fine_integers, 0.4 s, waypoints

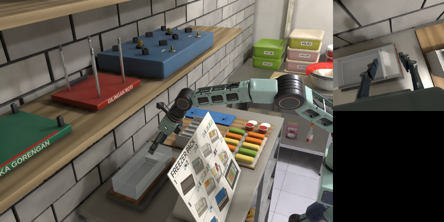R 734 249 120, 50 -1 -87, 0 -100 2, 72. Base. Camera 163 1138 825, 45 -77 -46, -88 -48 -5
73426,24882,12003,30203,112,8089,7203,0,0,0

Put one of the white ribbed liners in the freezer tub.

74525,20428,14891,30211,91,8076,5999,-1,-16,0
